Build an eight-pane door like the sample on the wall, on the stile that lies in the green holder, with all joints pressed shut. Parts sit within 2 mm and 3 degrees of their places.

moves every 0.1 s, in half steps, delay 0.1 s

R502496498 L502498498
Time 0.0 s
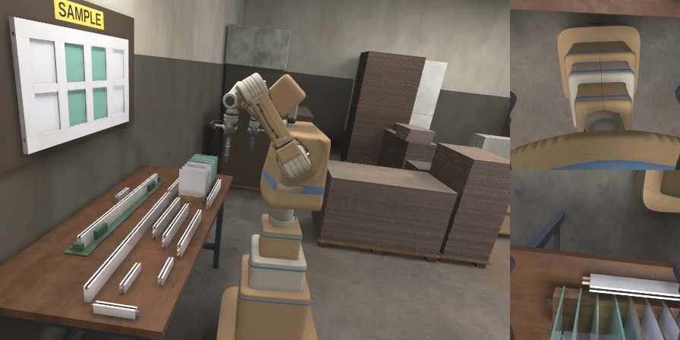C518 R506617719500600500501500400126t500426646i500574647e483533672 L479594590500600500499500600126t500575646i500426647e500518537

E509499
E532496
L504498497 E566492
E600488
E626484
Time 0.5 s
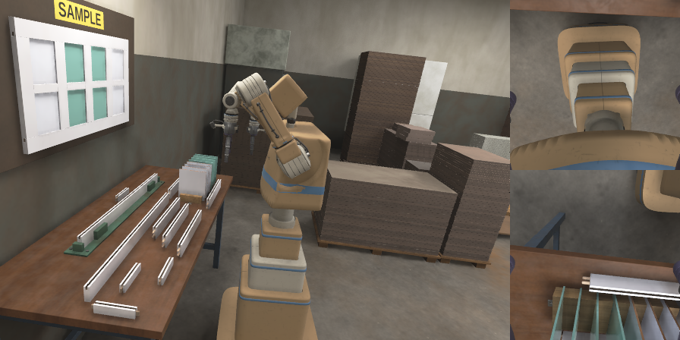C518 R506617719500600500501500400126t500426646i500574647e483533672 L479594590500600500499500600126t500575646i500426647e500518537

E640482
E642482
E628484
E600488
E563492
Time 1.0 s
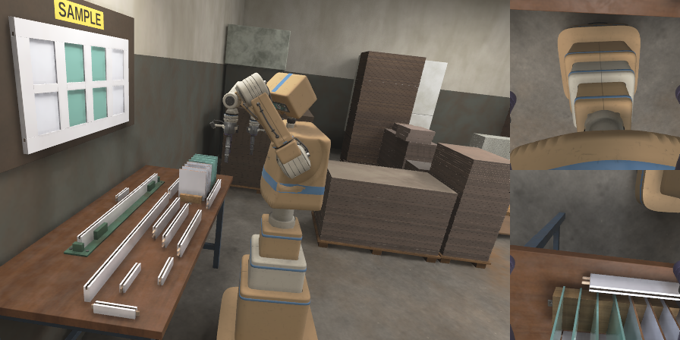C518 R506617719500600500501500400126t500426646i500574647e483533672 L479594590500600500499500600126t500575646i500426647e500518537

hold
hold
hold
hold
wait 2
L495492491501492501500t500496500i500505500
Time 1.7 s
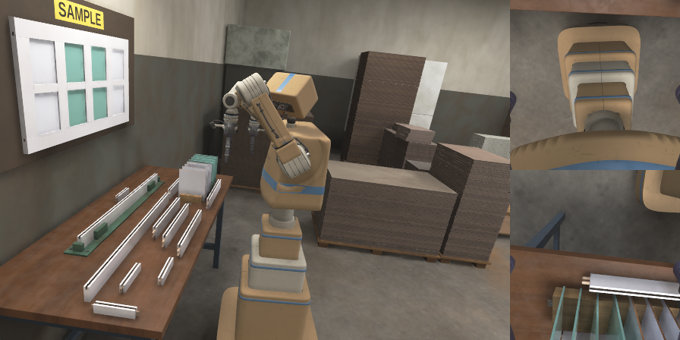C518 R506617719500600500501500400126t500426646i500574647e483533672 L479594590500600500499500600126t500575646i500426647e500518537

L486486481504484502500t500488500i500512500
R503498497 L468476467507470502500t500488500i500512500
L455468455508458503500t500490500i500511500e508488461
L445460447510450505500t500493500i500511500e512486460
L449462449510450505500t500495500i500511500
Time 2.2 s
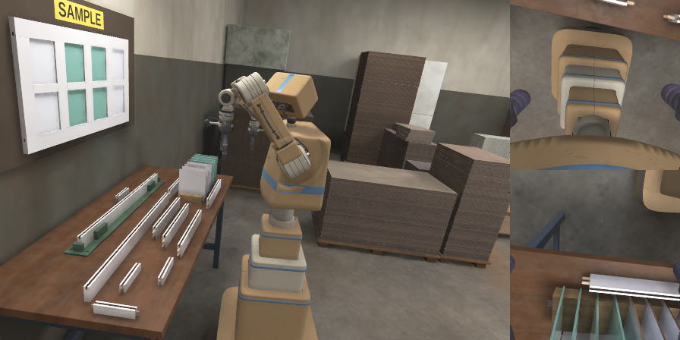C518 R506617719500600500501500400126t500426646i500574647e483533672 L472590585498600504479496598106t500562646i500439647e500517531

L463470461505462503500t500495500i500511500
L477480475503476503500t500494500i500511500
L489490488501488501500t500493500i500511500e506496498
Lt500492500i500511500
Lt500492500i500512500
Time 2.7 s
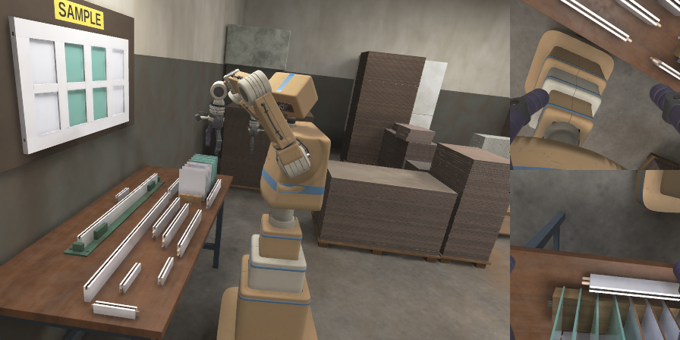C518 R506617719500600500501500400126t500426646i500574647e483533672 L463583577495600508452490587080t500552646i500455647e501516525

Lt500492500i500512500
L503498497t500492500i500512500
Lt500492500i500513500
L504496496t500489500i500512500
Lt500488500i500506500
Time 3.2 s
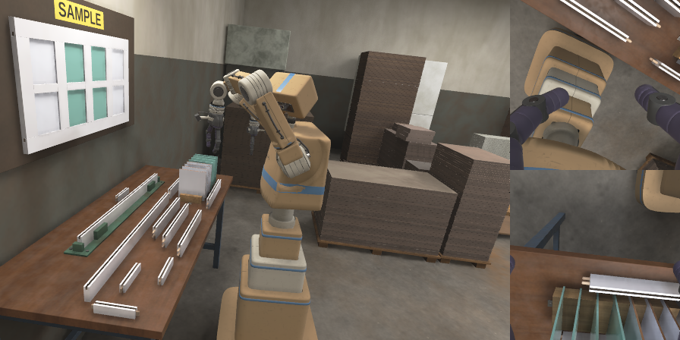C518 R506617719500600500501500400126t500426646i500574647e483533672 L463583576494600508452490587051t500540646i500473647e502515525

L504496496t500487500i500504500
Lt500488500
Lt500492498i500514496
Lt500495500i500501500
Lt500498500 B500500498
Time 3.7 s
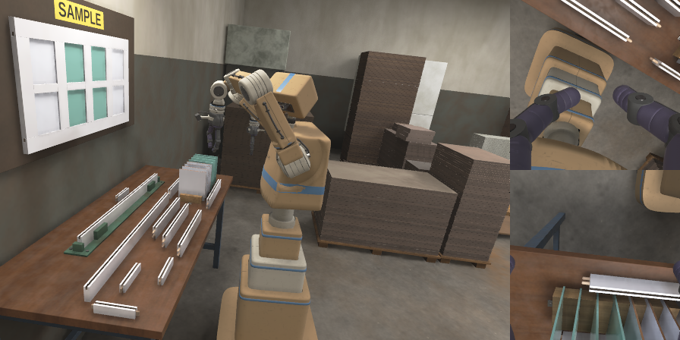C518 R506617719500600500501500400126t500426646i500574647e483533672 L463583576494600508452490587023t500522646i500482647e502515525

B501501493
B501503486
B502504478
Li500499500 B503506471
B504507463
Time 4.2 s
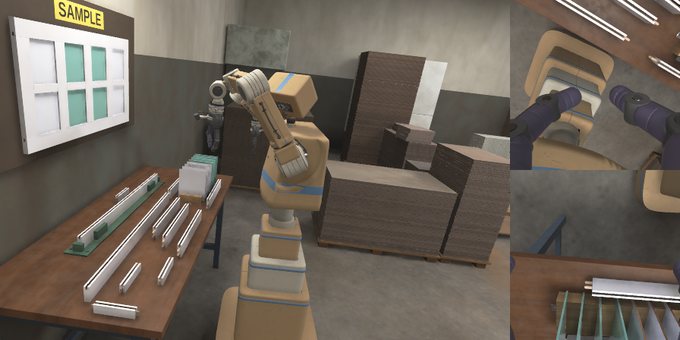C518 R511617720500600500497500400126t500426646i500574647e486533674 L462583578495600508455490589022t500520646i500481647e499515526

B504508456
B505509449
B505511443
B506512438
B507513432
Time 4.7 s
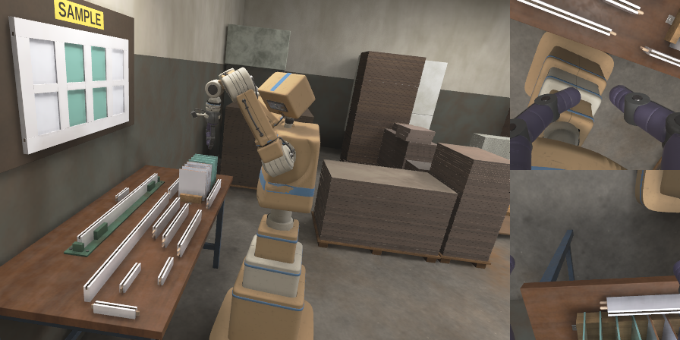C518 R529617720500600500480500402126t500426646i500574647e497533679 L458583589496600509471491595023t500520646i500480647e486515531

B507513427
B507514423
B508515419
B509516418
B509516415
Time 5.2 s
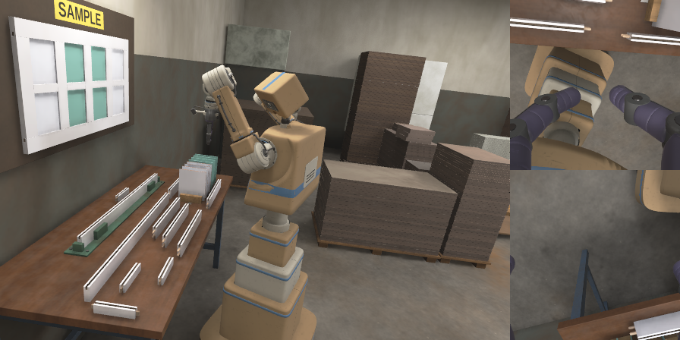C518 R559617714500600500455500411126t500426646i500574647e517533683 L456583606499600509497491600023t500520646i500480647e467515543

B509516413
B509516413
B509516413
B509516412
L500498496 B509516413
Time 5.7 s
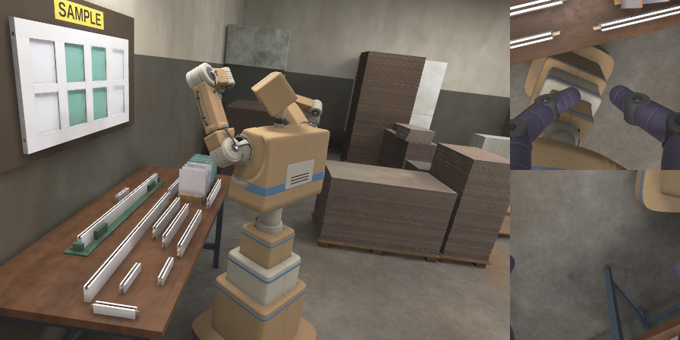C518 R590617698500600500430500429126t500426646i500574647e541533681 L459583627502600509528491596023t500520646i500480647e450515563

B509516415
B508515419
B508514422
B507513426
B506512433
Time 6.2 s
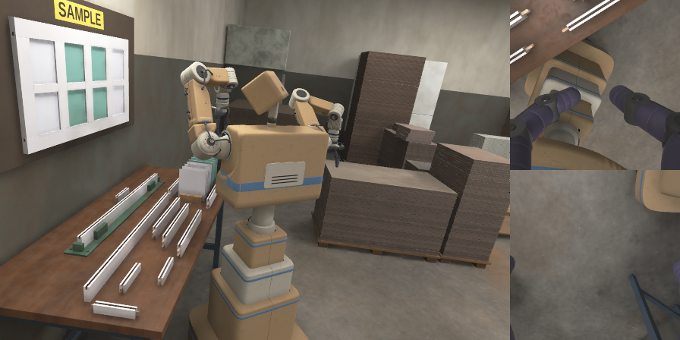C518 R614617673500600500412500453126t500426646i500574647e562533672 L467583645504600508555491583023t500520646i500480647e440515587

B506512436
B506511444
B505510449
B504508457
B503507464
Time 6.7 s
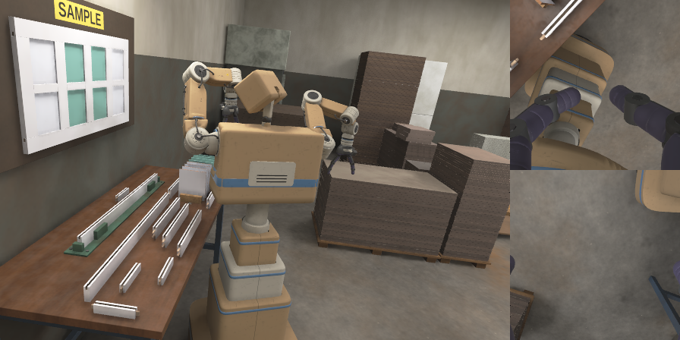C518 R626617652500600500404500473126t500426646i500574647e575533662 L477583656506600507572491569023t500520646i500480647e437515605

B503506470
B502504477
B501502486
hold
hold
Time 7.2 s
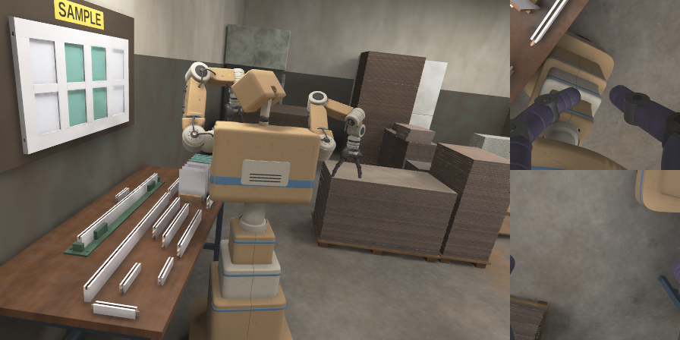C518 R630617641500600500401500483126t500426646i500574647e580533656 L482583660507600507578491562023t500520646i500480647e438515614

hold
L499510503501486497500
L503524508504472495500
L504538514505456492500
L506548517507442489500
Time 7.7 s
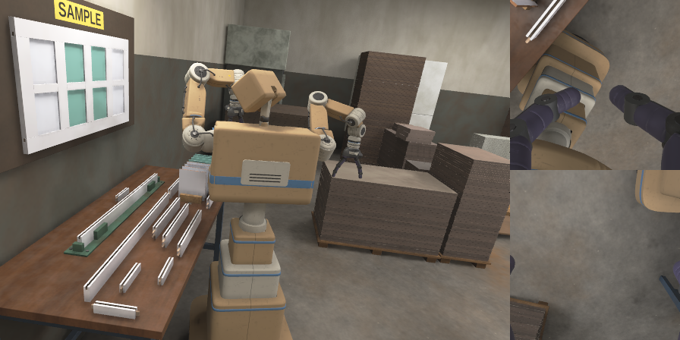C518 R630617641500600500401500483126t500426646i500574647e580533656 L483586661508599508572489569023t500520646i500480647e436517616

L508554521507434489500
L508556521509434487500
L508556521509434487500
L507556519509432487500
L506554520507434489500
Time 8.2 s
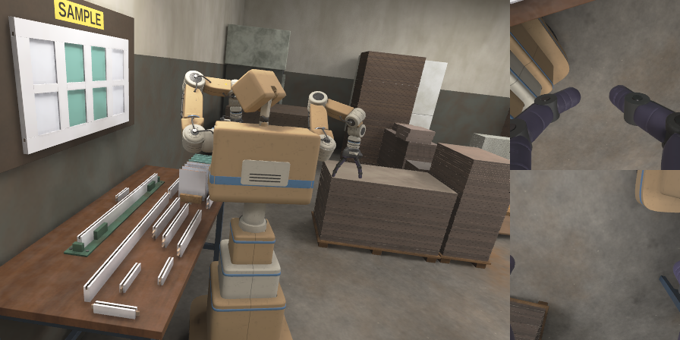C518 R630617641500600500401500483126t500426646i500574647e580533656 L485600667510598519523479595023t500520646i500480647e431526625

L505556518507434489500
L500556519507434489500e517530527
L496558517508434490500e519528523
L492558514510434489500e523522518
L489560512509434487500e522526519
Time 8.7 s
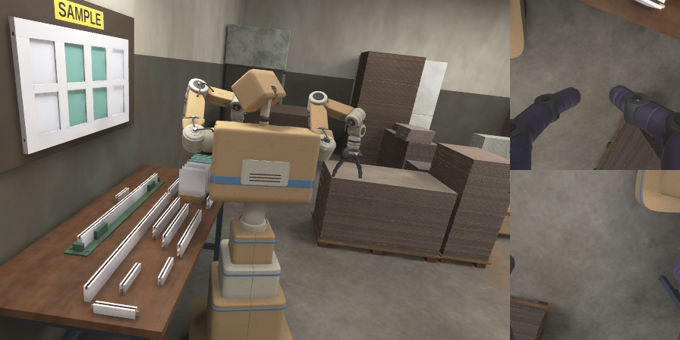C518 R630617641500600500401500483126t500426646i500574647e580533656 L486615673504595529464474590023t500520646i500480647e435534633

L480558510507436489500e516532521
L472562508507436489500e509542525
L461566506507434489500e502546525
L453566501509436487500
L448564497508438490500
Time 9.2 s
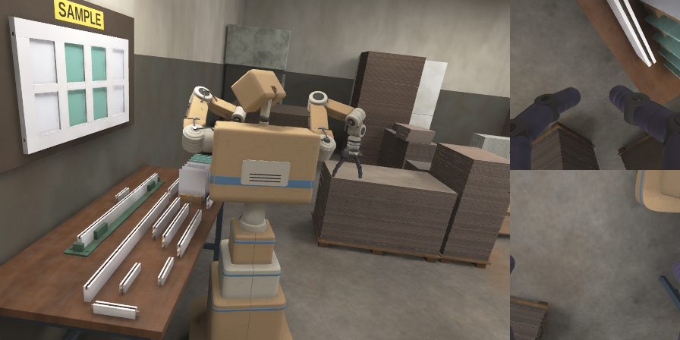C518 R630617641500600500401500483126t500426646i500574647e580533656 L480632677494593535418475552023t500520646i500480647e438543638

L447564495508440490500
L458546498506454491500e496528509
L473530498504470495500e504506502
L486512497501484497500e507498500
hold
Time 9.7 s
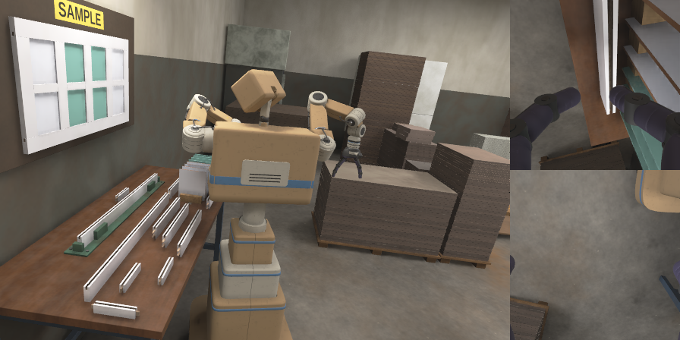C518 R630617641500600500401500483126t500426646i500574647e580533656 L469646677485592536402481510023t500520646i500480647e437552642

L496498498
hold
hold
hold
L501496497
L502496499
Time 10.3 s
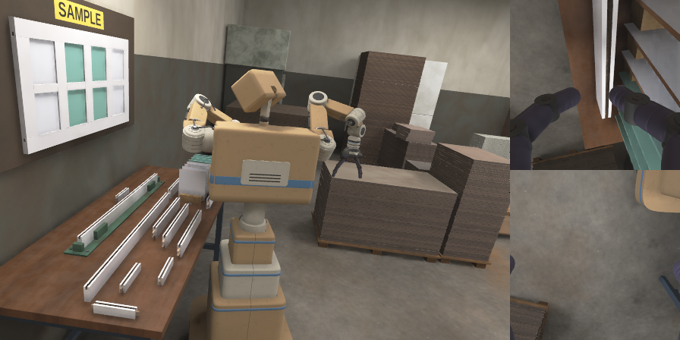C518 R630617641500600500401500483126t500426646i500574647e580533656 L468647677485592535402481507023t500520646i500480647e437551642

hold
hold
hold
L489506497
L480518498
L467534500501500502500
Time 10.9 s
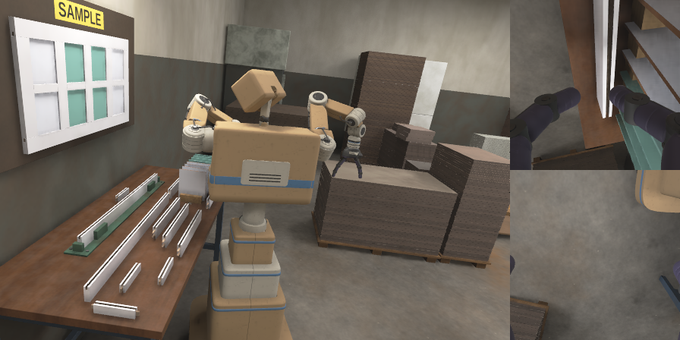C518 R630617641500600500401500483126t500426646i500574647e580533656 L468647677485592535402481507023t500520646i500480647e437552642

L458548501
L461564498
L473574498502500499500
L487568499
L496558498e508544509
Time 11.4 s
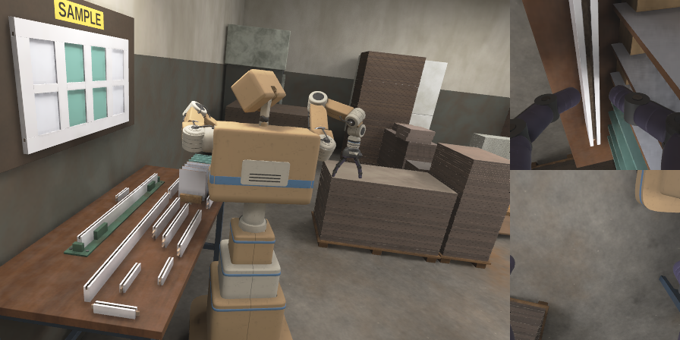C518 R630617641500600500401500483126t500426646i500574647e580533656 L460661678484592535402480507023t500520646i500480647e431562644

L498540497
L499526498
L499512498
hold
hold
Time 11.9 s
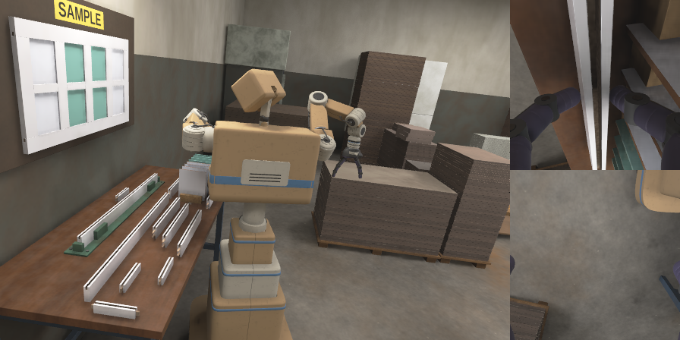C518 R630617641500600500401500483126t500426646i500574647e580533656 L459672678484592536402481507023t500520646i500480647e432569645

Lt500495500i500506500
hold
Lt500495500i500506500
Lt500499500i500502499
Lt500488495i500520491
Lt500476487i500536479
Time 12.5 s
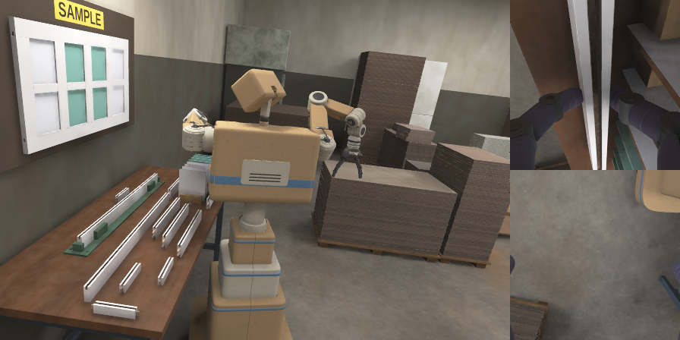C518 R630617641500600500401500483126t500426646i500574647e580533656 L459672678484592536402481507016t500516647i500483648e432569645

Lt500468480i500545468
hold
Lt500470482
Li500545469
Lt500471483
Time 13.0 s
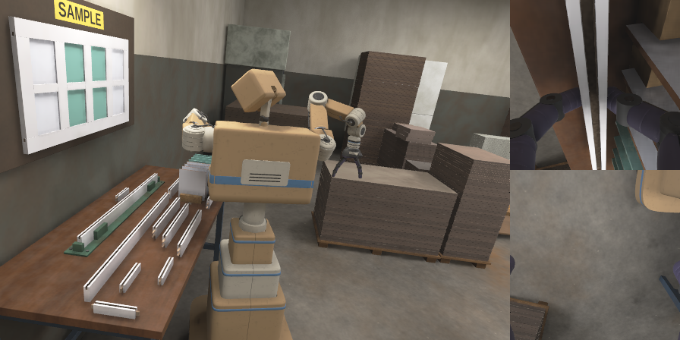C518 R630617641500600500401500483126t500426646i500574647e580533656 L459672678484592536402481507011t500513644i500485646e432569645

hold
L500484496
L500470496
L501446497
L505426497
L521418496
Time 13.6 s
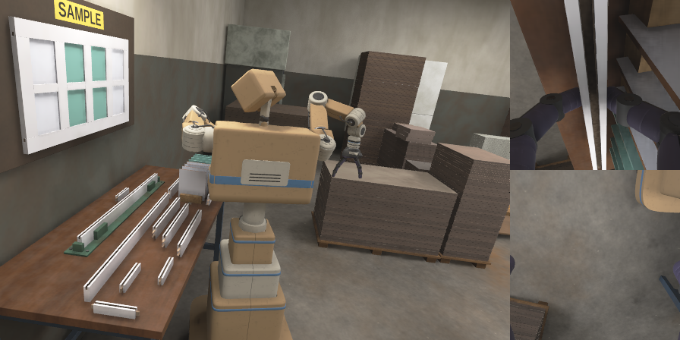C518 R630617641500600500401500483126t500426646i500574647e580533656 L459664677484592536402481507011t500513645i500485646e431566644

L536424494497500499500e528446492
L543436497487498499500
L537450498476494496500
L523468500472492494500
L510484501475494494500
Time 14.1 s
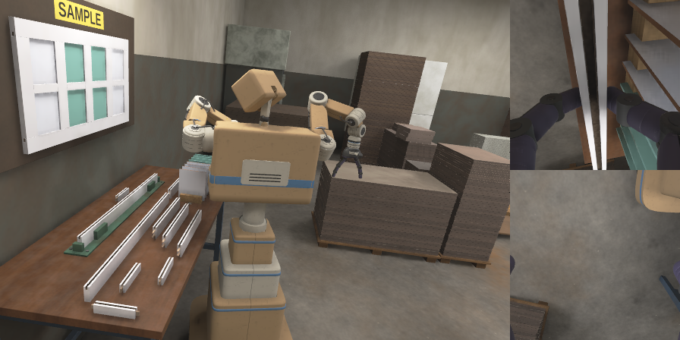C518 R630617641500600500401500483126t500426646i500574647e580533656 L468649677485596525402483507011t500513645i500485646e436553642

L502492499483496496500
L499494498
hold
hold
hold
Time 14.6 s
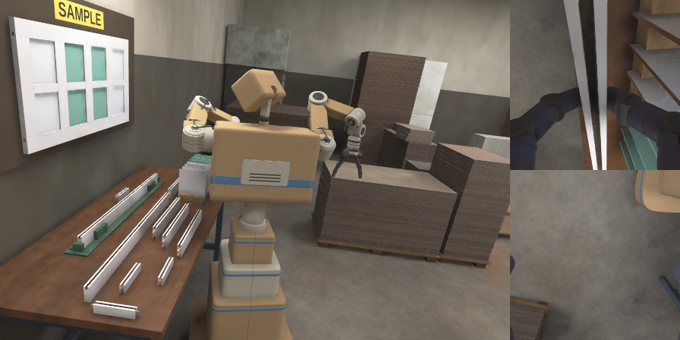C518 R630617641500600500401500483126t500426646i500574647e580533656 L469648677487598515401486506011t500513645i500485646e437553642

R498492497 L499492498
R498484497e498496504 L499484498e497500502
R499474498e500490507 L498474497e495494503
R499466498e502480506 L498466497e495486503
R498458497e500472504 L501456497e497476502
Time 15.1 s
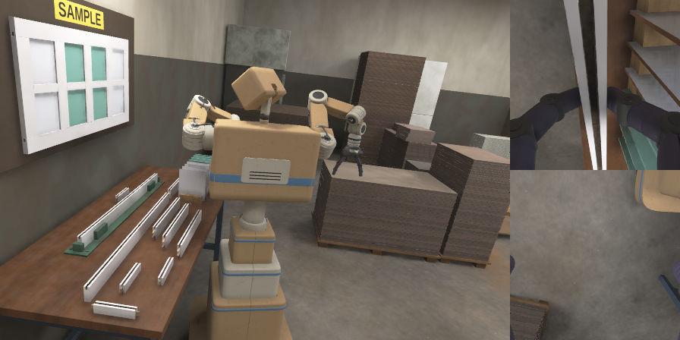C518 R630614641500600500401500483126t500426646i500574647e580531657 L469644677487598516401486506011t500513645i500485646e436553643

R498450497e499464503 L501450497e498470501
R498444497e498460501 L499444498e497464499
R498444497e497458499 L498444497e497462499
R498446497e497458499 L498446497i500545468e497462499
R498450497e498460501 L498448497e500462500
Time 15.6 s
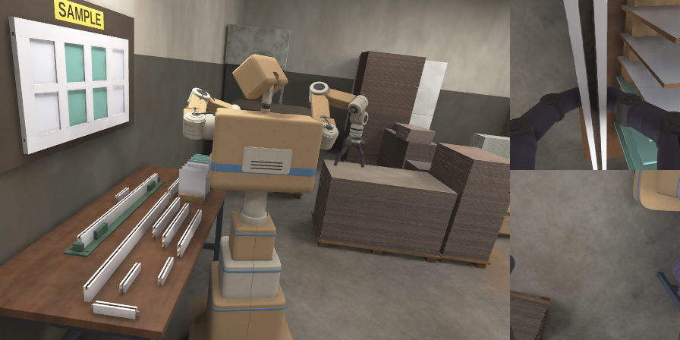C518 R630601641500600500401500483126t500426646i500574647e580522657 L469631677487598516401486506011t500513645i500485646e435544642

R498454497e499462503 L498452497e500466500
R499452498e499460503 L498452497e500464500
R499450498e499458503 L499450498e500462500
R498450497e499458503 L499450498e502460499
R498452497e499460503 L498452497e500462500
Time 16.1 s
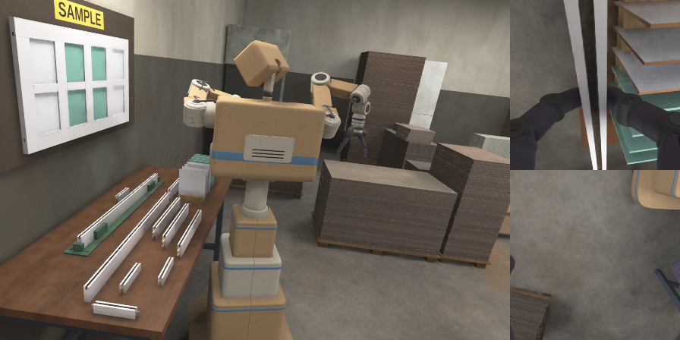C518 R630589641500600500401500483126t500426646i500574647e580510657 L469619677487598516401486506011t500513645i500485646e435534642

R498450497e498460501 L498450497e500462500
R500452496e498462501 L498452497e500462500
R500456496e499464503 L500456496e503464501
R498456497e499462503 L500454496e503464501
R498452497e498460501 L499452498e501462502
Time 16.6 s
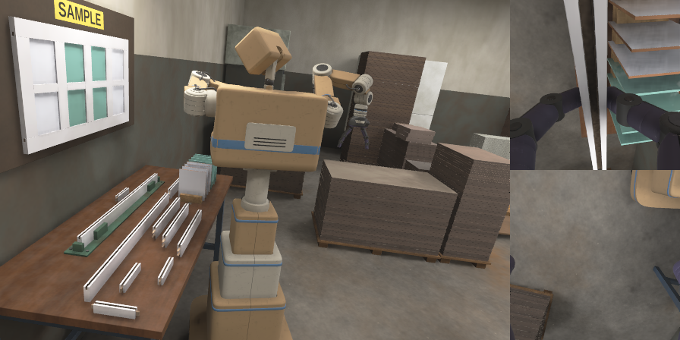C518 R630577641500600500401500483126t500426646i500574647e580500657 L469608677487598516401486506011t500513645i500485646e434524642

R498452497e499460503 L499452498e500462500
R498454497e499462503 L498454497e500464500
R498452497e498460501 L498450497e500462500
R498454497e498462501 L498454497e500464500
R498456497e498464504 L498456497e501462502
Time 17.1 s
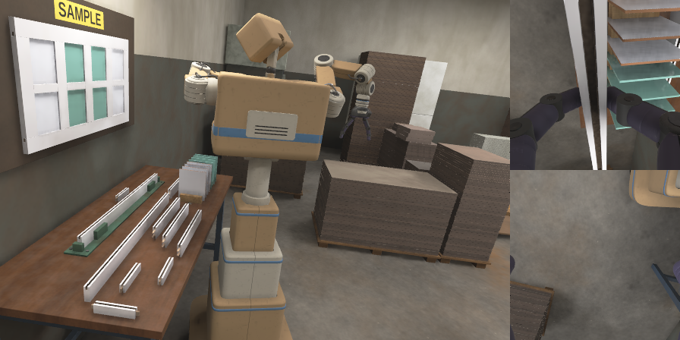C518 R630566641500600500401500483126t500426646i500574647e580489657 L469596677487598516401486506011t500513645i500485646e434514642

R498456497e499464506 L498456497e503462501
R498452497e499462503 L500452496e503458501
R498452497e499462503 L500452496e503456501
R498454497e500464504 L498454497e503456501
R498460497e502466506 L498458497e503460501
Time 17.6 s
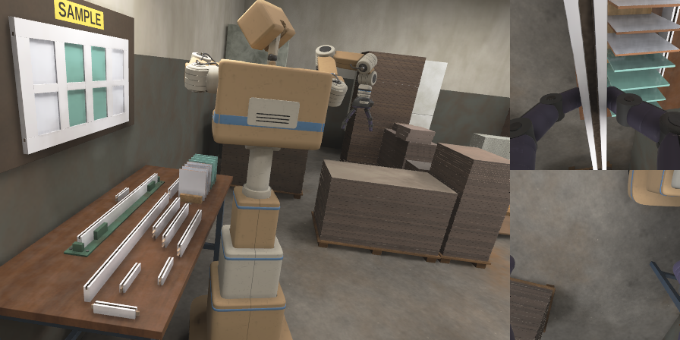C518 R630554641500600500401500483126t500426646i500574647e581479658 L469585677487598516401486506011t500513645i500485646e434503642

R498466497e502472506 L498466497e503466501
R498476497e502482506 L498476497e503476501
R498484497e499494506 L498484497
hold
Lt500472484i500545467
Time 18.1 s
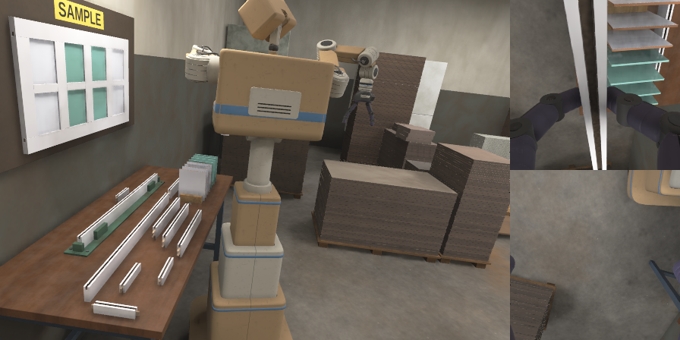C518 R630549641500600500401500483126t500426646i500574647e581472660 L469579677487598516401486506011t500513645i500485646e434496643

hold
hold
B498500496
B492501486
B482501471
B472502455
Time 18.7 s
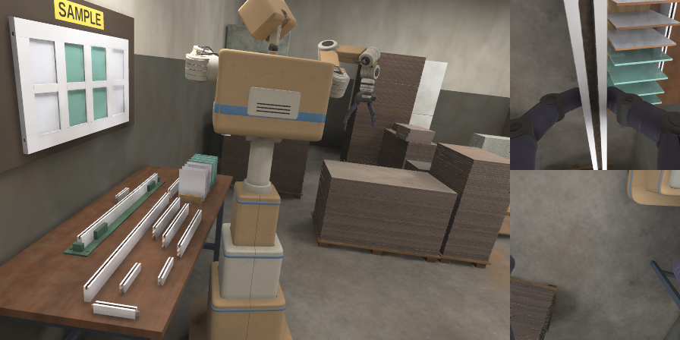C518 R632549637500600499401500486126t500426646i500574647e583472657 L472579677487598516401486508011t500513645i500485646e435496643

B464503443
B458505433
B456505429
B456505429
B458504434
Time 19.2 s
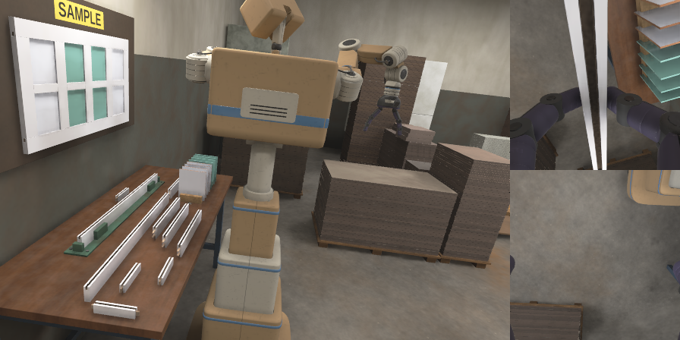C518 R642548587500600500400500508126t500426646i500574647e598472622 L495579662491598519406486530011t500513645i500485646e451495639

B464503442
B472502455
R499498502 B481502470
B491501486
hold
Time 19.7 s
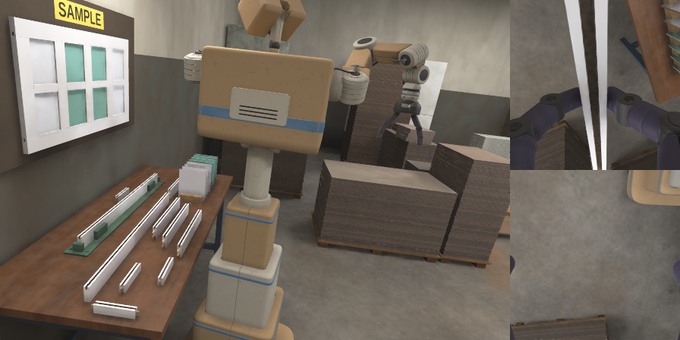C518 R643549552500600500403500525126t500426646i500574647e605473590 L510579650494598520412486545011t500513645i500485646e464496633

hold
hold
hold
hold
hold
